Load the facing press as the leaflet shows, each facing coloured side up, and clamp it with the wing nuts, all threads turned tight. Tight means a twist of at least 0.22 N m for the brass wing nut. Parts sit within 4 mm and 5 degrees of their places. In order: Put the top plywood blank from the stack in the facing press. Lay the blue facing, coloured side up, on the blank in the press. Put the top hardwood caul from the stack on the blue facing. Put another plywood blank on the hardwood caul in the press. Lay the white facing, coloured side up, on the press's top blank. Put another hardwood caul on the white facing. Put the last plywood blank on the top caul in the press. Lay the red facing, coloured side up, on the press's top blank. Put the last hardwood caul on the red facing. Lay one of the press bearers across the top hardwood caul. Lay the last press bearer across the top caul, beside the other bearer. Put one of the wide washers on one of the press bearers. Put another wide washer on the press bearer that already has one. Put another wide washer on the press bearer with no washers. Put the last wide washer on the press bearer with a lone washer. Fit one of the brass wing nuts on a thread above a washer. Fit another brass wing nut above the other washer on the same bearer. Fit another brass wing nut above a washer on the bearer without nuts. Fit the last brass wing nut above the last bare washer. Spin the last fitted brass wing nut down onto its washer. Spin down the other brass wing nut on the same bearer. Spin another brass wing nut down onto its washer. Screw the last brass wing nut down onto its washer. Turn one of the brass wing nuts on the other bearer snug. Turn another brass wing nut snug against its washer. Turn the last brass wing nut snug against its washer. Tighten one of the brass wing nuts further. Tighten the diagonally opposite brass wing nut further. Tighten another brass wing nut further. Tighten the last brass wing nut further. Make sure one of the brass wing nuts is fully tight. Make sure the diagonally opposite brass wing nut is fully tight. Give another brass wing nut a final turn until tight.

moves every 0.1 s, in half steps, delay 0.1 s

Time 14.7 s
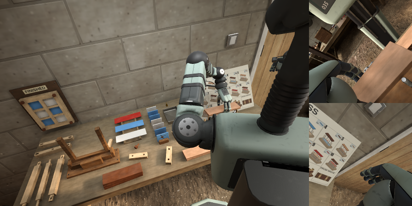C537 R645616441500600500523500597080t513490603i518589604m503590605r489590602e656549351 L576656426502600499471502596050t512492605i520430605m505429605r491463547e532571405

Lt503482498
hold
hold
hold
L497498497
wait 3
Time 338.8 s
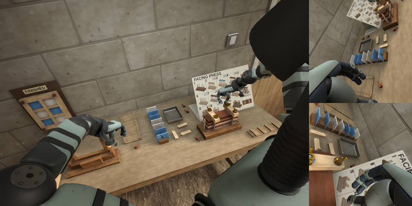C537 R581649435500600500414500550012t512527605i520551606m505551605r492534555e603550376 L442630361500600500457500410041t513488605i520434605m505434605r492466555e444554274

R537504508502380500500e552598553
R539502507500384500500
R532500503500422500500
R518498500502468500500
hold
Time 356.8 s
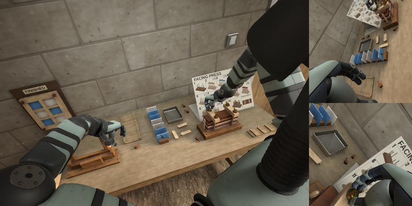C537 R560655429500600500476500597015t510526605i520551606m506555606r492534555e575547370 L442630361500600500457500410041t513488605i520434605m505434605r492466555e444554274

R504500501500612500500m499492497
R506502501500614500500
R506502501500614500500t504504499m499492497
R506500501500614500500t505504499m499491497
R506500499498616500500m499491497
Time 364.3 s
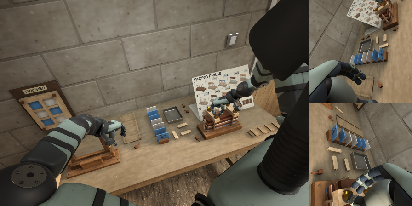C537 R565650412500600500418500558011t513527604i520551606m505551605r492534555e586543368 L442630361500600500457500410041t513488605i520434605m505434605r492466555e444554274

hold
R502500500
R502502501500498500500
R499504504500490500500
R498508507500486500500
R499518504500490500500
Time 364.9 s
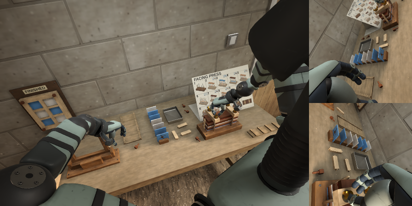C537 R565651413500600500417500555011t513527604i520551606m505551605r492534555e586544369 L442630361500600500457500410041t513488605i520434605m505434605r492466555e444555274

R500524500500512500500
R500518498500558500500
R500508498502592500500
R499502496502598500500t500501500e403488456
R500500498501590498500t500502500e398496451
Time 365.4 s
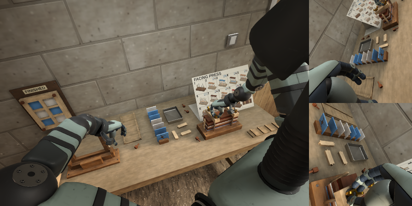C537 R565655414500600499439500579014t513525604i520551606m505553606r492534555e579544369 L443630361500600500457500410041t513488605i520434605m505434605r492466555e444554274

R500500502500588500500t500502500m500498499e417500454
R502500501500588500500m500497499e445504468
R502498501502592501500t502503500e465508484
R503496503502602501500m500497499e454518490
R503498505500612500500t502503500
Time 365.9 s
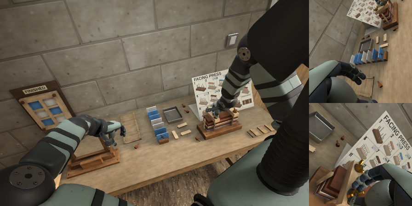C537 R564656414500600500515500599014t511526605i520551606m506553606r492534555e561544359 L442630361500600500457500410041t513488605i520434605m505434605r492466555e444554274

R503498503500618500500t502504499m499496498
R503498503502620500500t503505499
R505500503502618500500
R505500503500618502500
R505500503500618502500t504504499
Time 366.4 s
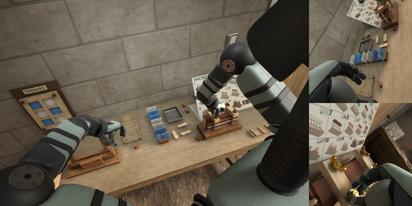C537 R564655415501600500593499536013t511526605i520551606m505552605r492534555e551552362 L442630361500600500457500410041t513488605i520434605m505434605r492466555e444554274

R506500501500620502500m500496499
R506500501500620502500
R506500501499614502500m500495498
R504500501499574502500t505504499
R502500500499530502500t509504499m498492497
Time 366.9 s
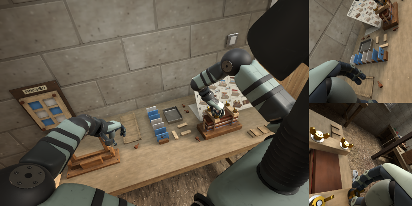C537 R565655415501600501577500437014t507526604i520551606m507555606r492534555e560563378 L442630361500600500457500410041t513488605i520434605m505434605r492466555e444554274

Rt513505499m498491497
Rt515505499m498490497
R500500498500504502500t516506499
R500498498500524502500t518506499m497489496
R500498498500544502500t519506499m497488496
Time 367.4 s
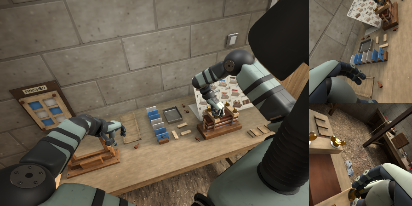C537 R565656415501600500568499427015t505526604i520551606m508555606r492534555e562564381 L442630361500600500457500410041t513488605i520434605m505434605r492466555e444554274

R500500498499538502500t521507499m496487495
Rt524507499
Rt526508499m495486494
Rt528509499m495485494
Rt529509498i500501500
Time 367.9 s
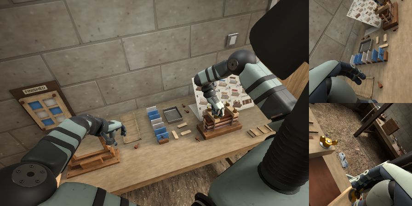C537 R566655415502600500553499415016t501525603i520551606m509556607r492534555e566566383 L443630361500600500457500410041t513488605i520434605m505434605r492466555e444554274

R497498497t529506498i500505500m495488494
Rt529502498i500508500m495492494
Rt529498498i500511500m494497494
Rt529496497i500511500m494501495
Rt496489501m494504497
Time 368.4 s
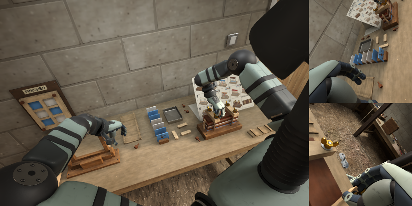C537 R567656416502600500552499414022t527524603i520561606m505556604r492534555e567566384 L443630362500600500457500410041t513488605i520434605m505434605r492466555e444554274

Rt485490503m495505498
R489486488t484493502m495505499
R489480488m496506500
R488470486t496499500m497507500
R488458484m497507500
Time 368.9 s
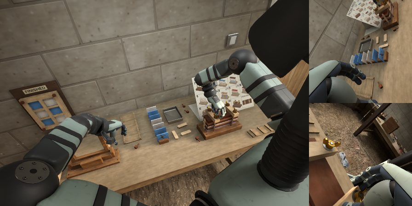C537 R567656417501600501551500414039t514512604i520566606m502561604r492534555e567566384 L443630362500600500457500410041t513488605i520434605m505434605r492466555e444554274

R490458484m497506499
Rm497503499
Rm503500501
Rm505499501
hold
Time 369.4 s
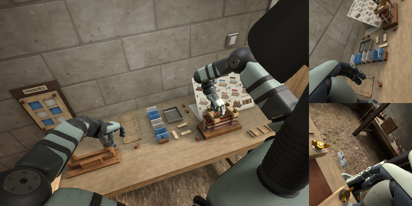C537 R565650414501600500551500414042t513512605i520566606m502568604r492534555e566563382 L442630360500600500458500409041t513488605i520434605m505434605r492466555e444554274

hold
R505498495
R507496494
R508498498
hold
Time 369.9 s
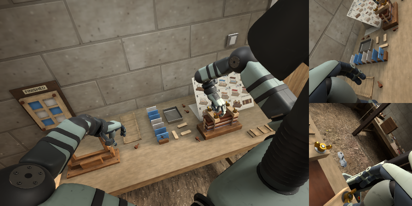C537 R566650415500600500551500414042t513512605i520566606m505567605r492534555e567563382 L442630361500600500457500410041t513488605i520434605m505434605r492466555e444554274

hold
hold
R503498497500492500500i500499500
R514490499502452500500t500504500i500496500m501497501
R527484502502410500500t500507500i500492500m501493501
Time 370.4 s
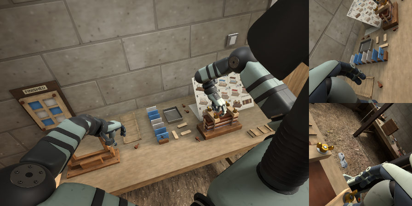C537 R567650415500600500556500417042t513512605i520566606m505567605r492534555e567563382 L442630361500600500457500410041t513488605i520434605m505434605r492466555e444554274

R532488505500388500500t500510500i500490500m500490500e447456433
R534494504500382500500t500511500i500491500m500489500
R534498506500382500500t500504500i500494500m500494500
R537500508502384500500t500504500i500495500m500494500
R535500508502384500500t500500499i500498499m500498499
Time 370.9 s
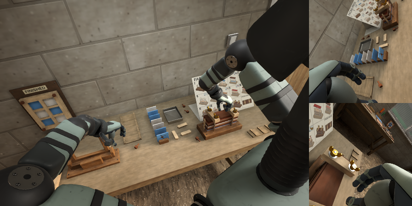C537 R575648417500600500600500505018t513523605i520554606m505555606r492534555e557551366 L442630361500600500457500410041t513488605i520434605m505434605r492466555e444554274

R535500508502384500500t500508498i499495498m500495498r500500499
R532502507500382498500t500501500i500499500m500499500r500501500
R532504507500384498500t500501500m500499500r500501500e571470503
R531506507500394500500t500508498i499496499m500496499r500500499e567482513
R528506506500404502500t499500500i500501500m500501500r500499500e554494520
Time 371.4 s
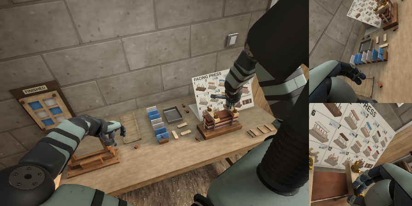C537 R583649419500600500545500589012t513527604i520551605m505551605r492534555e566542359 L442630361500600500457500410041t513488605i520434605m505434605r492466555e444554274

R524504506502408500500i500501500m500501501e553504532
R524504505502410500500t500496501r500500501e560514545
R524504506500410502500e561528555
R527504508500400502500e583536556
R529504507502392500500e602538549
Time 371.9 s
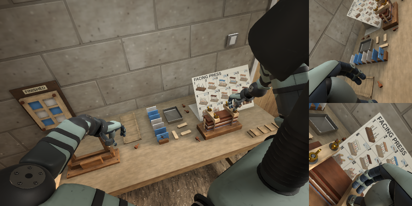C537 R590650421500600500464500593011t513527604i520551605m505551606r492534556e581543368 L442630361500600500457500410041t513488605i520434605m505434605r492466555e444554274

R523502503502420500500e575528531
Re530516515
R500498498500492500500
hold
hold
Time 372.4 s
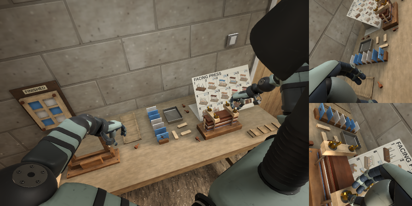C537 R594651422500600500427500568011t513527604i520551605m505551606r492534556e596549375 L443630361500600500457500410041t513488605i520434605m505434605r492466555e444555274

hold
hold
hold
R497498495
R495498495
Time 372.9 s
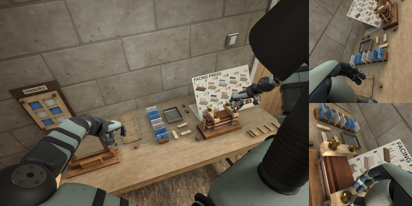C537 R593651422500600500427500568011t513527604i520551605m505551606r492534556e596549375 L442630361500600500457500410041t513488605i520434605m505434605r492466555e444555274

hold
hold
hold
R505496497500480500500
R509496494500462500500
R509510496500470500500
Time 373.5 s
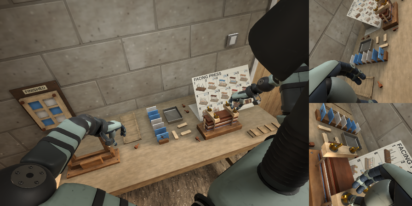C537 R593651421500600500423500564011t513527604i520551605m505551606r492534556e596549375 L442630361500600500457500410041t513488605i520434605m505434605r492466555e444555274

R503522497500496500500
R498520499500544500500
R497512497498588500500
R497502497500608500500m500500499
R499500496500610498500
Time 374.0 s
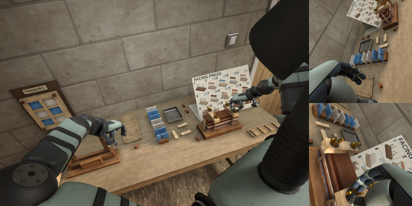C537 R594655421500600499437500577012t513527604i520551605m506553606r492534556e595549375 L443630361500600500457500410041t513488605i520434605m505434605r492466555e444555274

R501500498500602498500m499497498e410480466
R502500500500594500500m499497498e426488466
R506498501502578500500t505506499i500498499m499494498r500500499
R510498500502546500500t508511498i499496499m498491497r500500497
Rt511515496i499494498m497489496
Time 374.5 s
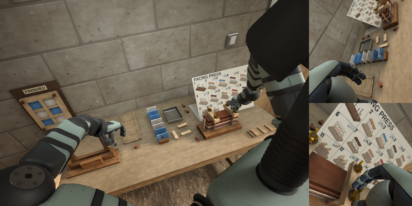C537 R592655422499600500518500598016t502525603i520551605m508557606r492534556e572545367 L442630361500600500457500410041t513488605i520434605m505434605r492466555e444555274

Rt513514497i499496499
Rt513512498m497489496r500500498
Rt511510498i500501500m497490496
Rt510502501i501508502m497496498r500500499
R512496499t508491502i501517502m497504499r500500503
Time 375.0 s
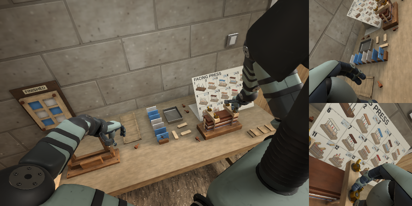C537 R592655421499600501524499597011t501527602i519546603m509557606r492534552e570546367 L442630361500600500457500410041t513488605i520434605m505434605r492466555e444555274

Rt507486502i501518502m497509499r500500504
Rt508485501i500513500m497509499
Rt511488500i500507500m497509499
R512498499t507496500m497505499
R504494499t504500500m499501500
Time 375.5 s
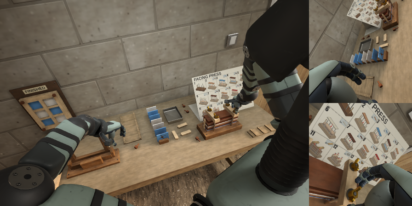C537 R593654421500600501525499597042t509512604i520566605m506567605r492534555e570546367 L442630361500600500457500410041t513488605i520434605m505434605r492466555e444555274

R500486500m500499501
R500476498m500498501
R500472498m500498500
R501482498
hold
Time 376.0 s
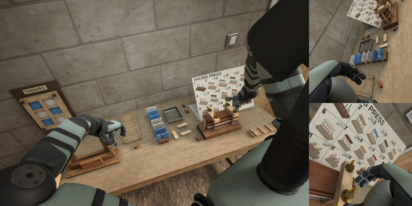C537 R593650421500600500525500597042t513512604i520567606m505567606r492534555e570543363 L442630361500600500457500410041t513488605i520434605m505434605r492466555e444555274

hold
hold
hold
R476492504500460500500t499501501i500499500m500499500
R451484510498420500500t499504501i500495500m500496500
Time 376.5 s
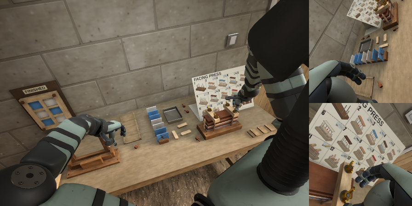C537 R593649422500600500525500597042t513512604i520567606m505567605r492534555e570543363 L442630361500600500457500410041t513488605i520434605m505434605r492466555e444555274

R441486512500402500500t500508500i500492500m500492500
R444496514500400500500t500510500i500490500m500490500
R442502514500400500500t500511500i500492500m500489500
R440504515500400502500t500504500i500494500m500495500
R437506513500400502500t500504500i500495500m500496500
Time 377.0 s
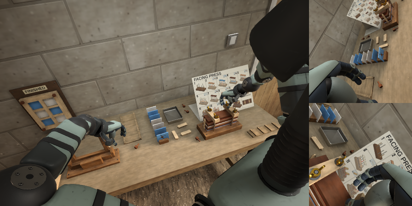C537 R579648425500600499446501584022t513522605i520556606m505556605r492534555e589542367 L443630361500600500457500410041t513488605i520434605m505434605r492466555e444555274

R439508513502400501500t500503499i500497499m500498499
R441508512502400501500t501511497i499494498m500494498r500500498
R445508511500408500500t500502500i500499500m500499500r500499500
R466504506500442500500t500504499i500498500m500498500r500500499
Rt499496501i501502501m500502501r500500501
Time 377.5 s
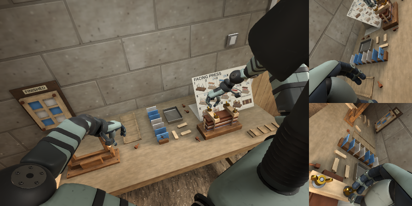C537 R563650428500600500400500510007t513530603i519550604m505550604r492534554e592555381 L442630361500600500457500410041t513488605i520434605m505434605r492466555e444555274

Rt500498501
hold
Ri500501500
hold
R498502500
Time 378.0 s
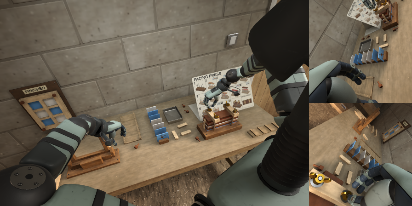C537 R561650428500600500400500500012t513527605i520551605m505552605r492534555e592557382 L442630361500600500457500410041t513488605i520434605m505434605r492466555e444555274

hold
hold
hold
R501512496500510500500
R499526496500528500500
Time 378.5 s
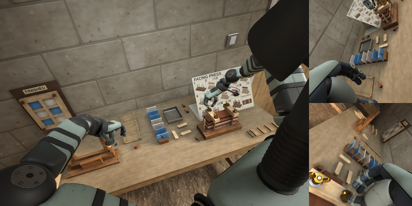C537 R561651429500600500400500501012t513527605i520552605m505552605r492534555e592557383 L442630361500600500457500410041t513488605i520434605m505434605r492466555e444555274

R497524497500564500500
R497512497500596500500
R499504496500610500500
R501502496501612498500m500498500
R501502498500608498500
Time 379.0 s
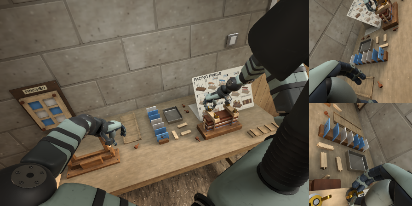C537 R560655429499600499420500560014t510526605i520552605m506554606r492534555e586551377 L442630361500600500457500410041t513488605i520434605m505434605r492466555e444555274

R500502500500602500500t504502499m499495499
R502500501502572500500t507502499m498493498
R506500501502534500500t513504500m497492498
Rt515505500m497491497
Rt520505501m497491497
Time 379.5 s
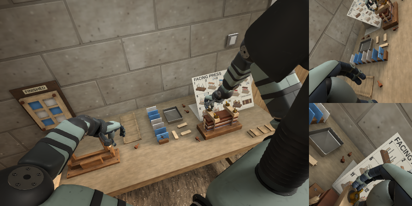C537 R558655429499600501478499598017t499524603i520552605m508556607r492534555e569547368 L441630361500600500457500410041t513488605i520434605m505434605r492466555e444555274

Rt522505500i500501500m497491496
Rt523501500i500505500m496494496
Rt525497500i500508500m496498496
R510498500498506499500t527493500i500510500m495502496
Rt529488500i500511500m495507497
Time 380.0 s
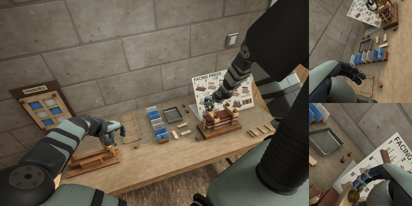C537 R559655429499600501478499597020t501524602i520556605m508557606r492534555e569547368 L442630361500600500457500410041t513488605i520434605m505434605r492466555e444555274

R511496502t527491499m494507498
Rt497494500i500504500m495506498
R514490507t487498502m495505499
R514486509t486500502m496505500
R517474510t492501501m496505500
